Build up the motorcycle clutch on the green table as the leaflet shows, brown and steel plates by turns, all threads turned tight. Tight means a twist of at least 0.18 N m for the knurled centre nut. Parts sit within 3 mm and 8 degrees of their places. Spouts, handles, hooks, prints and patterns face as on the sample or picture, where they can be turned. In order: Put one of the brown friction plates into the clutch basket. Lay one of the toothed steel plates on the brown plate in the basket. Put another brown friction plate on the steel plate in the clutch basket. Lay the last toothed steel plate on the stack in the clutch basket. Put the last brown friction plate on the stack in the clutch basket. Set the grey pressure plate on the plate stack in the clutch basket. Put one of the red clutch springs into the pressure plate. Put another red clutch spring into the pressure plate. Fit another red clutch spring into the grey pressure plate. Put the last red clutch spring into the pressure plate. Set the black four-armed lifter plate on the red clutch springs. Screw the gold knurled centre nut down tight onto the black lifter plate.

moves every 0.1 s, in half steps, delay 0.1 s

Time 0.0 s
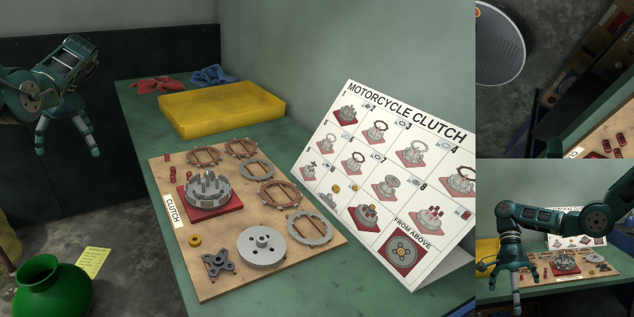C533 R390602426500600500588500547148t500416653i573542653m427542653e404545368

hold
R507504499506500500500
R517508497516498499500
R533512488530494496500
R548512478543492492500
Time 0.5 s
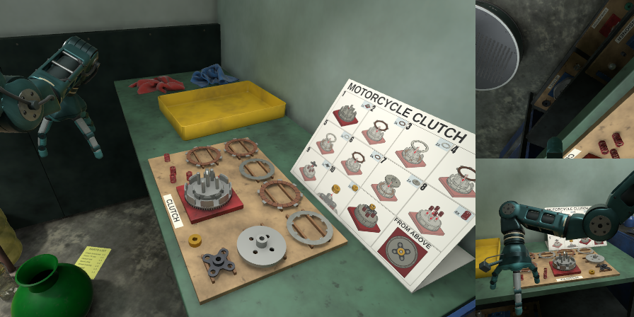C533 R393603425501599512587494549148t500416653i573542653m427542653e405550361

R564502463551488487500
R576488449558482480500
R584474438560476473500
R590464432553470466500
